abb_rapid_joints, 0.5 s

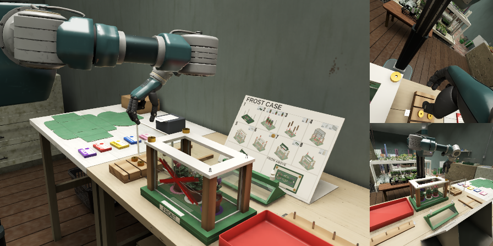R joints 83 17 -95 85 -60 88 80, 424 51 242, 1 -1 -100, -97 25 -2, 34, tips 15 22 124, 23 72 125, 6 71 125, -10 40 66, -22 39 60. Torso joints 863. Base. Camera -129 -849 565, 60 74 -30, 78 -63 1
MoveAbsJ [83.3,17.3,-94.9,85.4,-60.2,88.0,80.5], vmax, fine, tool0;
g_MoveTo 34.0;
Set_thumb [14.5,22.5,124.4];
Set_index [23.4,71.6,125.3];
Set_middle [6.3,71.2,125.3];
Set_ring [-9.8,40.4,66.1];
Set_little [-21.7,39.3,59.7];
Set_torso [863.3];
Set_base [0.0,0.0,0.0];

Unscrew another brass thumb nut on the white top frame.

MoveAbsJ [83.3,46.9,-97.2,114.0,-71.8,54.8,128.7], vmax, fine, tool0;
g_MoveTo 35.2;
Set_thumb [15.4,21.6,124.4];
Set_index [23.4,71.7,125.3];
Set_middle [6.3,72.2,125.3];
Set_ring [-9.8,40.9,65.4];
Set_little [-21.5,39.3,59.8];
Set_torso [862.0];
Set_base [0.0,-0.1,0.0];
